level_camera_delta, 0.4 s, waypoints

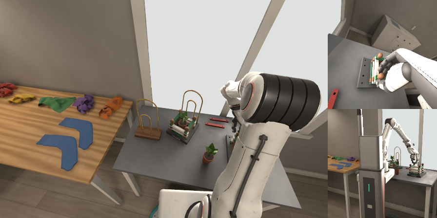R 451 648 455, -1 100 -1, 78 0 -63, 29, tips 21 42 176, 34 92 178, 8 92 177, -15 59 91, -31 57 82. Base. Camera 792, 0 70 71, 100 0 0

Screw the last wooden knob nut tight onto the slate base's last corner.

R496500497501416499501t500501500i500499500m500500500r500499502l501499502 B500500500
